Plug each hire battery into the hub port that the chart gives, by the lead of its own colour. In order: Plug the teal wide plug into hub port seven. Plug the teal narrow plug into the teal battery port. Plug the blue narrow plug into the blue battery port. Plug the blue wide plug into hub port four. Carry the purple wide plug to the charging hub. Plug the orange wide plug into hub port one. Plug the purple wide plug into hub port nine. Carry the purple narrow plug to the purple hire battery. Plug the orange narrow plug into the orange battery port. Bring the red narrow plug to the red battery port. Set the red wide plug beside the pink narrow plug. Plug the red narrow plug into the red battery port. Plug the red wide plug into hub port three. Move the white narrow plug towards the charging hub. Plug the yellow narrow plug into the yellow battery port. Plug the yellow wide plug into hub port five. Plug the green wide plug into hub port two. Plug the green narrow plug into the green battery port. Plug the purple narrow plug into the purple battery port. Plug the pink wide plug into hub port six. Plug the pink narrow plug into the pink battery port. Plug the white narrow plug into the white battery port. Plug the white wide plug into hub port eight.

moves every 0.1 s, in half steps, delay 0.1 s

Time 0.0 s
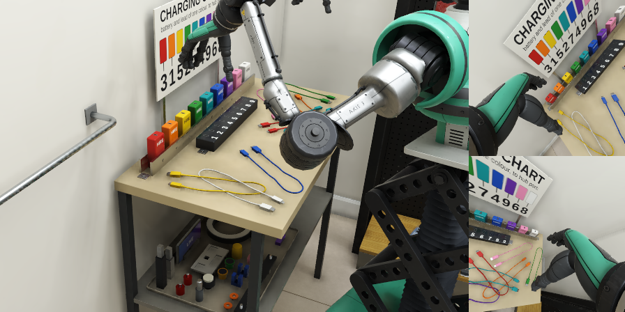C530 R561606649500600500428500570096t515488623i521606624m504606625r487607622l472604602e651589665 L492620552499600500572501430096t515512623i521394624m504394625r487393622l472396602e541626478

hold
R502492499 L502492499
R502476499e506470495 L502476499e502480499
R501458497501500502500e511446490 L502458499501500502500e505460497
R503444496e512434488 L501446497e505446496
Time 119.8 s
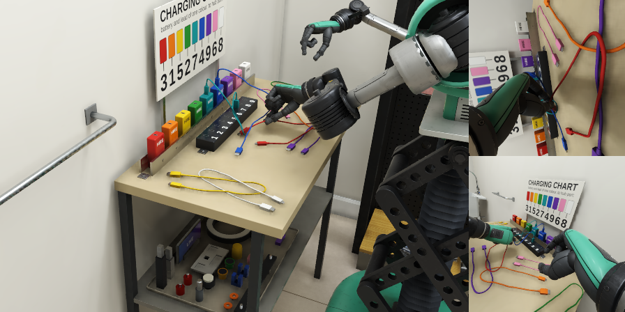C530 R567649666469579447410458491014t515527624i515567626m506544574r490540566l478539560e670637649 L531678608429564470539500408000t515461625i517449626m506456567r491460559l479459554e558630519

Lm500500497
L500502500t502483493i503516493m500500499
L500504500t501492496i501506497m500501504r499500503l500500501
L500510500t500503499i499494500m500500506r499499505l500501504e497498503
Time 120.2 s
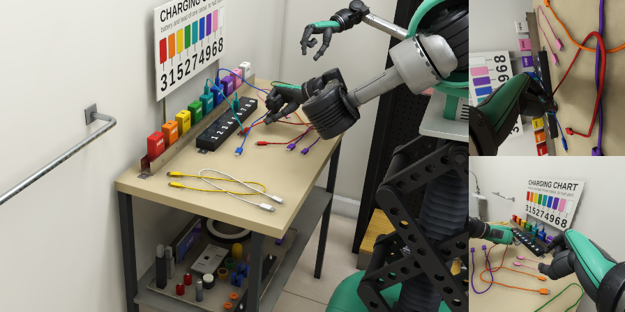C530 R567649666469579447410458491014t515527624i515567626m506544574r490540566l478539560e670637649 L531679608429564470539500408000t515461625i517449626m506456564r491459557l479459552e558630519

L500516500t500507500i499489500m500500506r500501507l501502507
L500520500t500509501i499488500
L502522499i499492500m500500502r500501503l500501503
L502520499t500502500i499498500m500500502r500500502l500500501
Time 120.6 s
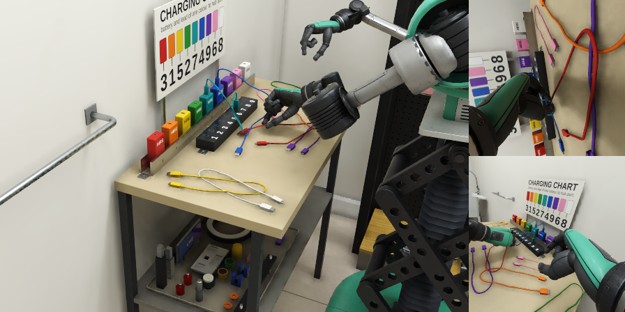C530 R567649666469579447410458491014t515527624i515567626m506544574r490540566l478539560e670637649 L531682608429564470539500408003t515467624i516440625m507456570r490460564l479461558e558630519

L499514498m500500502l500500501
L500506500i500501500m500500502
Lm500500502
L500500500
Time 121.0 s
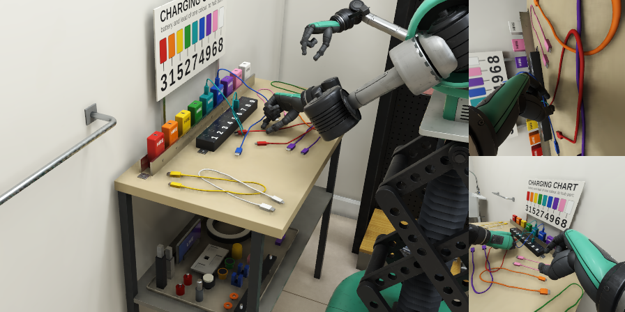C530 R567649666469579447410458491014t515527624i515567626m506544574r490540566l478539560e670637649 L531685608430564470539500408006t515469624i515438625m507456573r490460566l479461560e559631519

hold
hold
hold
hold
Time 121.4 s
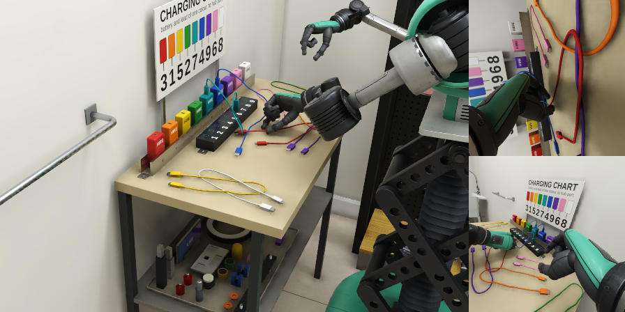C530 R567649666469579447410458491014t515527624i515567626m506544574r490540566l478539560e670637649 L531685608429564470539500408006t515469624i515438625m507456574r490460566l479461560e559631519

L499502498
L501504497
L501506497
L501506497
hold
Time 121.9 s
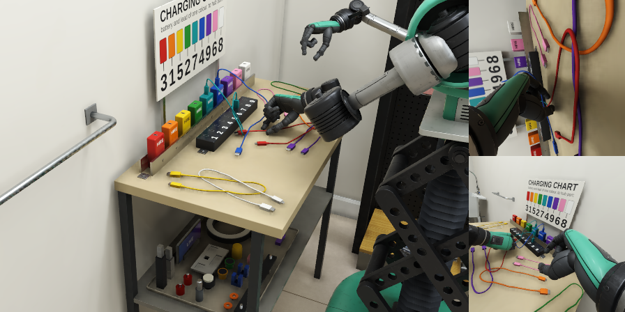C530 R567649666469579447410458491014t515527624i515567626m506544574r490540566l478539560e670637649 L531686608429564470539500408006t515468624i515438625m507456574r490460566l479461560e559631519

Lt501499500
Lt501494499i501505499m500500499r500500499l500500499
Lt501490497i501509497m500500497r500500497l500500497
Lt502487496i502513496
Lt501488496i502513496m500500497r500500497l501500497
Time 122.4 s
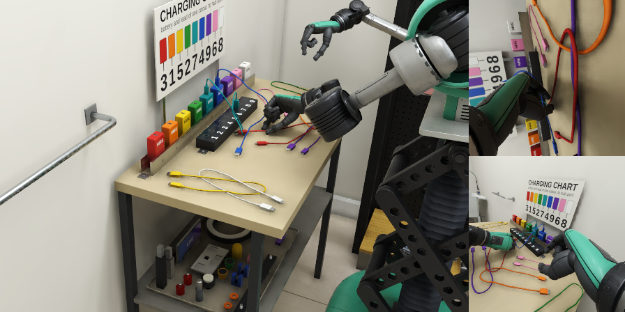C530 R567649666469579447410458491014t515527624i515567626m506544574r490540566l478539560e670637649 L531686608429564470539501408000t515463623i516441624m507456573r490460565l479461558e559631519

Lt501490497m500500497r500500497l501499498
L499496498i502510496m500500497r500500497l501499498
L499488498t501489496i502511496m500500497r500500497l500500498
L500480500t501491497i502509497m500500497r500500497l500500498
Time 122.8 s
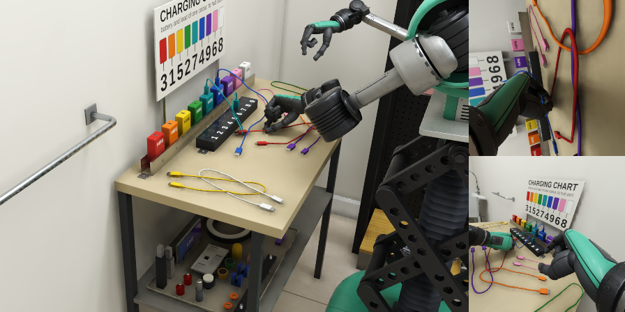C530 R567649666469579447410458491014t515527624i515567626m506544574r490540566l478539560e670637649 L532686608429564470539500408000t516460623i516445624m507456569r490460561l479460555e559631519

L500480500t500496499i500504499m500500497l500500498
L500486500t500498499i500503499m500500497r500499498l500499498
Lt500497499
Lm500499498r499499499l500499499
